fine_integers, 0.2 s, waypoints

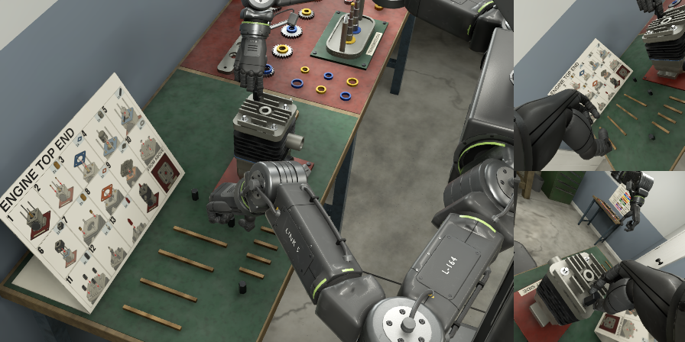R 566 -83 1043, 0 4 -100, -25 97 4, 0, tips 4 31 105, 21 45 106, 6 38 58, -8 35 52, -18 34 47. L 453 290 1072, 0 0 -100, -97 26 0, 11, tips 14 -23 91, 14 -56 92, 5 -36 62, -8 -34 55, -18 -33 50. Base. Camera 150 930 1954, 26 -63 -73, -92 -38 1
56638,-8322,104250,-4020,31090,597,0,438,3072,10455,2102,4536,10572,572,3759,5849,-848,3507,5232,-1767,3404,4745,45319,28969,107158,19071,-24939,37,1065,1405,-2296,9070,1432,-5592,9215,548,-3649,6230,-815,-3387,5516,-1764,-3292,4978,0,0,0

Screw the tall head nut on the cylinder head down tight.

56596,-8318,104161,-4016,31086,590,0,1373,3770,10347,1817,3661,10234,572,3753,5762,-855,3503,5179,-1731,3407,4762,45314,28972,107159,19074,-24943,36,1052,1394,-2279,9062,1430,-5588,9209,547,-3642,6175,-820,-3405,5519,-1737,-3291,4979,22,2,0
